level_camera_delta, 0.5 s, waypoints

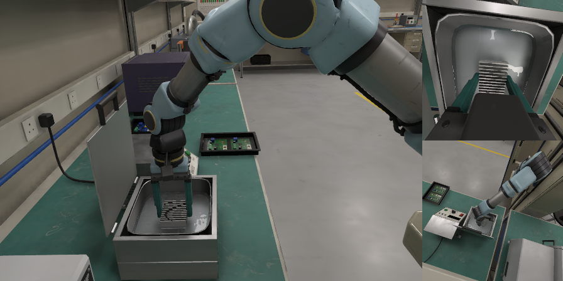R -102 454 608, 1 100 0, 100 -1 0, 59. Camera 1395, -1 40 91, 100 3 0

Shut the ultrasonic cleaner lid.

R500501500500500500521
